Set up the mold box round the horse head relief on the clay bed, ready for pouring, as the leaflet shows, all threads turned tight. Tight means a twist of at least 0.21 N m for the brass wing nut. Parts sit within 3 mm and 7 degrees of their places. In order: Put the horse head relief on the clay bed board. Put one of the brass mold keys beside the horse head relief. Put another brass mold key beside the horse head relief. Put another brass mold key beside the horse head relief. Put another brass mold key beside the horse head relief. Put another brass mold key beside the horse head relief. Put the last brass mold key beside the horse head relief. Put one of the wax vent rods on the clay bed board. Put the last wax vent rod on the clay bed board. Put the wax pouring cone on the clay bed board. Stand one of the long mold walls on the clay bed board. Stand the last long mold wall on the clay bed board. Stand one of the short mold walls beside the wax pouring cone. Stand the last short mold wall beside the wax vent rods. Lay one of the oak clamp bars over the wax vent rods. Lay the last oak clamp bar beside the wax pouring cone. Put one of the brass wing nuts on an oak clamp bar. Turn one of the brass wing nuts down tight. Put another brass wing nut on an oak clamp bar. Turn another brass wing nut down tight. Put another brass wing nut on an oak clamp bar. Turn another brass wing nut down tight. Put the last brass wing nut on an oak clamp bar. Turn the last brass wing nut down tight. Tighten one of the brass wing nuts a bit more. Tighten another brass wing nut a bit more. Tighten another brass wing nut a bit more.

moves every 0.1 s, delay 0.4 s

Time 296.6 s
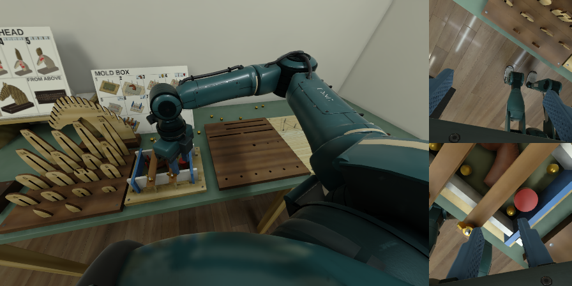C543 R472589319499600499541502591042e546528340 L377537274500600500586500552110e389488200 E469543

R482500498
R481500505
R484500511
R490500513
R496500509
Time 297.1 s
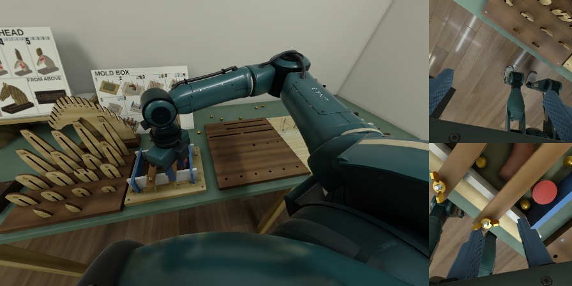C543 R470590313500600499541501591042e542528340 L377537274500600500586500552110e388488200 E469543

R499500504
hold
hold
R500493501
R500487500500498500495e501491499
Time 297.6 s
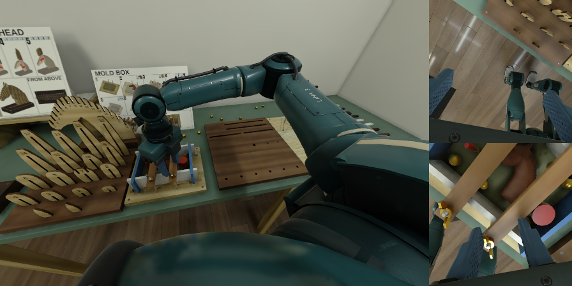C543 R465590317499600498540502591043e537529340 L377537274500600500586500552110e389488200 E469543

R500485499500488500500e499489498
R501488497500475499500
R501493497501464499500
R501498496500458500500
R502501496500455500500
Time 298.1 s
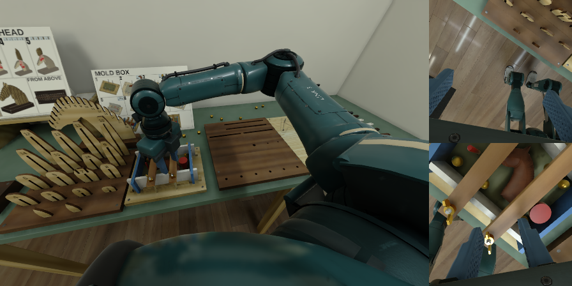C543 R465586318499600498538502592038e538528340 L377537274500600500586500552110e389488200 E469543

R502500497500455499500
R501500496501454499500e498501500
R500500496500454500500e499500500
R501500496500454500500e500500500
R501500496500455500500
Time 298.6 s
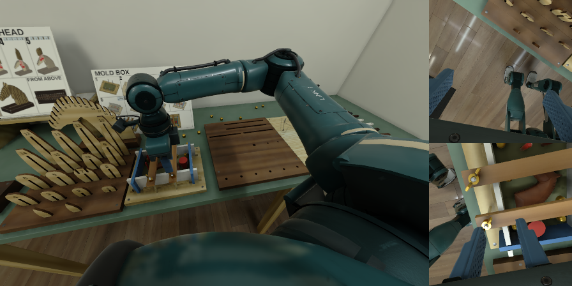C543 R465584316500600499478501598038e538527340 L377537274500600500586500552110e389488200 E469543

R501500496500455500500
R501500496500454500500
R501500496500454500500
R501500496500455500500
R501500496499455500500e500502500
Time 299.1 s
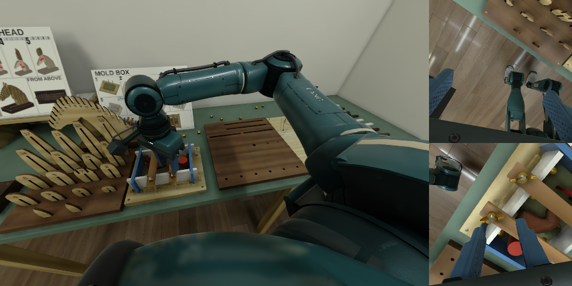C543 R466584314500600500409500542038e537528340 L377537274500600500586500552110e389488200 E469543

R501501497499457500500e500501500
R501504498500466500500
R501507498500476500500
R500506498500488500500
R500502499
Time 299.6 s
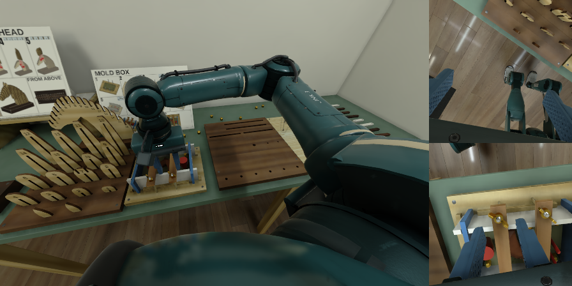C543 R466583312499600499407499462038e537531340 L377537274500600500586500552110e389488200 E469543

hold
hold
R500505500500498500500
R501511500500496500500
R501514500500495500500
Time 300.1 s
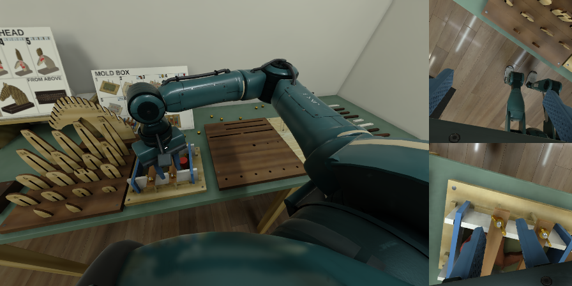C543 R467586311499600499422499437038e537533340 L377538274500600500586500552110e389488200 E469543

R501512500500496500500
R501508500
R500503500500499500500
hold
R500500500500500500470
hold
